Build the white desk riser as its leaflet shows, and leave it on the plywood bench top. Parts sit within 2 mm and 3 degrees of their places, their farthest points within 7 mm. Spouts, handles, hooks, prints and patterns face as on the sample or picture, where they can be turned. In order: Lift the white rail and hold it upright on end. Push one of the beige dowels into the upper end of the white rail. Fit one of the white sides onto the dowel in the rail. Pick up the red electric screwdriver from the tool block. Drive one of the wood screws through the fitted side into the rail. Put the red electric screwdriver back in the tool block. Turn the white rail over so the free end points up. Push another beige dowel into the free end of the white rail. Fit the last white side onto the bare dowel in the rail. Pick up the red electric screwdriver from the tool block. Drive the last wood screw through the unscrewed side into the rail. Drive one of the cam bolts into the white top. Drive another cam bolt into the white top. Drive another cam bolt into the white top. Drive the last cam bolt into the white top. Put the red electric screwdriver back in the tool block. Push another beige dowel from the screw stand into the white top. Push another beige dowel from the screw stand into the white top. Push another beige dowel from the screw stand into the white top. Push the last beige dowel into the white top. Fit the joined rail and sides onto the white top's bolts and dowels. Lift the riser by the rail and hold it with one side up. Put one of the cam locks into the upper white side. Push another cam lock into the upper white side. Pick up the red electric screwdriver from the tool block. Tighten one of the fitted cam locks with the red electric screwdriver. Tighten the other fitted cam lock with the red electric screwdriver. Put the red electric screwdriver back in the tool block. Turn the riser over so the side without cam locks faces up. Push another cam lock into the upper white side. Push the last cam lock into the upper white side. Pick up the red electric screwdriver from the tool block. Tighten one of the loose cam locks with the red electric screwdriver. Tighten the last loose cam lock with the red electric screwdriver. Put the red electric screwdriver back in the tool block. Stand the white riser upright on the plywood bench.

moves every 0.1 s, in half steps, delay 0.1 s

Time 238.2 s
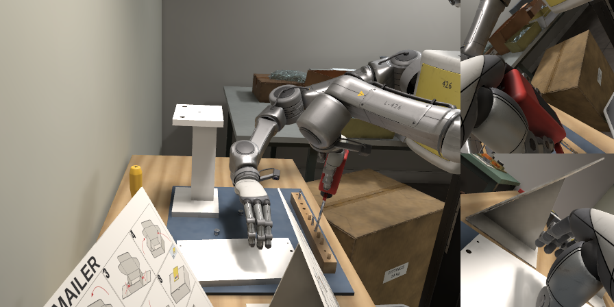C520 R527632464505588453511453413099t509493632i525609635m507608636r489609631e553580585 L566596477506597525460525412035t514476633i525424635m504424635r489453560e612546385

hold
hold
hold
hold
hold
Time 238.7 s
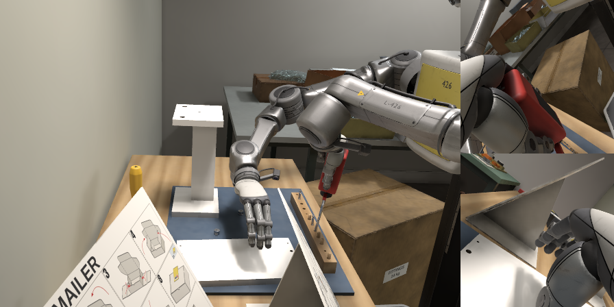C520 R527632464505588453511453413099t509493632i525609635m507608636r489609631e553580585 L566596477506597525460525412035t514476633i525424635m504424635r489453560e612546385

hold
L500500503
L500504503
L499506504
L499508504
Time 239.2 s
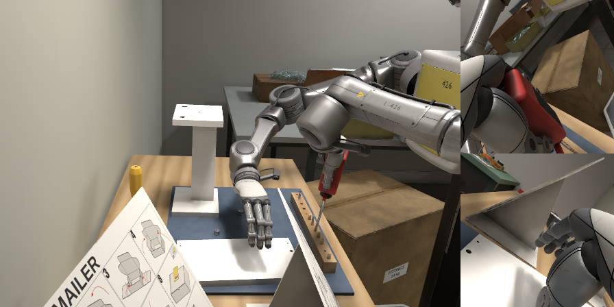C520 R527632464505588453511453413099t509493632i525609635m507608636r489609631e553580585 L566597477506597525460525412035t514476633i525424635m504424635r489453560e612547385

L499506504
L501504504
hold
hold
hold
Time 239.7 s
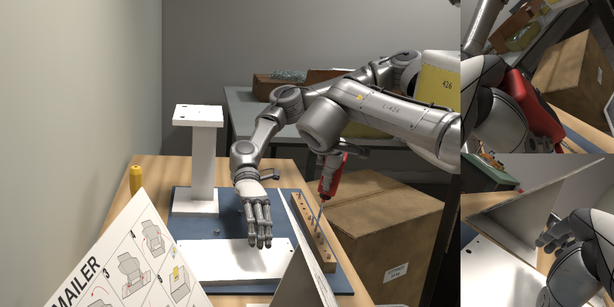C520 R527632464505588453511453413099t509493632i525609635m507608636r489609631e553580585 L566598478506597525460525412035t514476633i525424635m504424635r489453560e612548385

hold
L499498501
Li497526491m502526488
hold
hold
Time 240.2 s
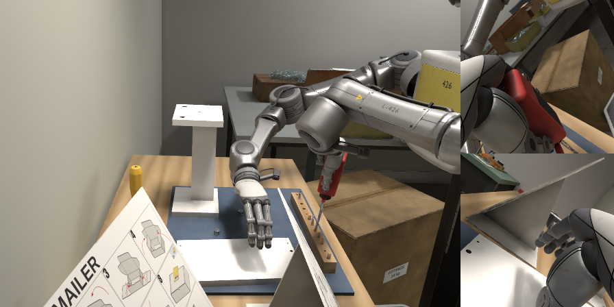C520 R527632464505588453511453413099t509493632i525609635m507608636r489609631e553580585 L566598478506597525460525412035t514476633i524424635m508424635r489453560e611548385

L501498504497500500500
L501498507
L500498511493500498500
L498498513490500498500
L497498514492500500500
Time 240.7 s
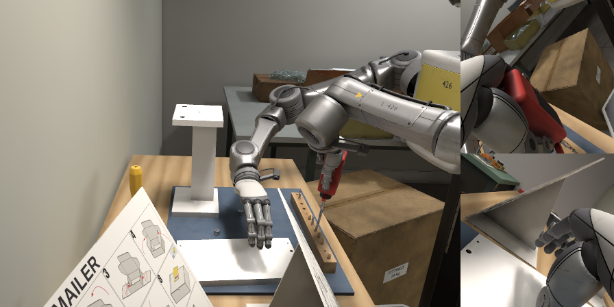C520 R527632464505588453511453413099t509493632i525609635m507608636r489609631e553580585 L566598479507597522460523411035t514476633i524424635m508424635r489453560e610547386

L498498513492500500500
L500500514492500500500
L498500516492500500500
L498500516493500498500
L497500514493500498500
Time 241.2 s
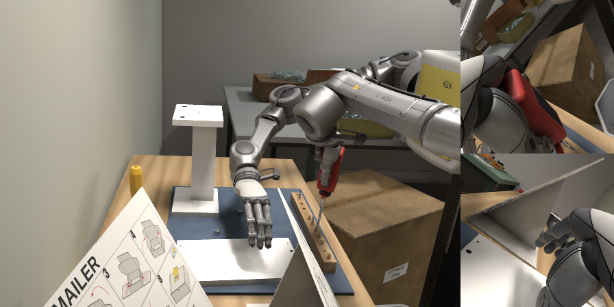C520 R527632464505588453511453413099t509493632i525609635m507608636r489609631e553580585 L566597482507599514460516410035t514476633i524424635m508424635r489453560e605545389

L497500514492500500500
L498500516492500500500
L498500516492500500500
L497500514493500498500t511453479i498525492e478494515
L497500514493500498500t511453479e478494515
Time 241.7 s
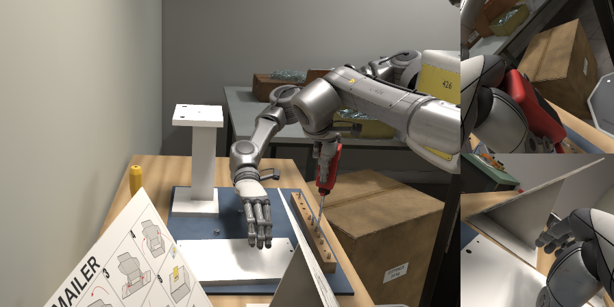C520 R527632464505588453511453413099t509493632i525609635m507608636r489609631e553580585 L566597485509599506461509409035t514476633i524424635m508424635r489453560e601544392

L497500514493500501500t511453479e483490514
L498502516493500501500t511453479
L498500516492500500500t511453479
L497500514493500498500t512453479i498525492
L498502513494500500500t512453479
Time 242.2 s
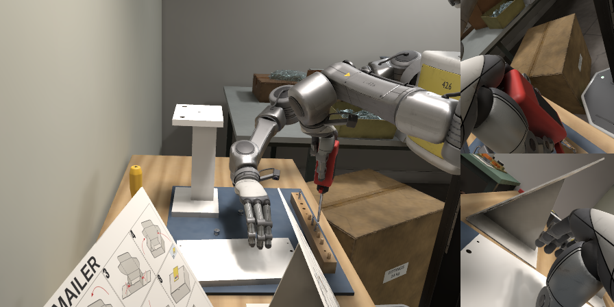C520 R527632464505588453511453413099t509494632i525609635m507608636r489609631e553580585 L565596488509600499461503408035t514476633i525424635m508424635r489453560e596542396

L500500511494500500500t512453479
L500500508t512453479
Lt512452479
L499500501500500500500t512452479
Lt512452479
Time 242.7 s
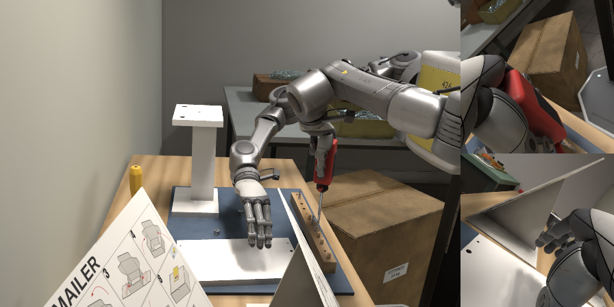C520 R527632464505588453511453413099t509493632i525609635m507608636r489609631e553580585 L565597490509599496461500408035t514476634i525424635m509424635r489453560e594541397

Lt513452478
Lt513452478m497527487
L500500503500500503500t513452478
Lt513452478
L499500501500500503500t513452478
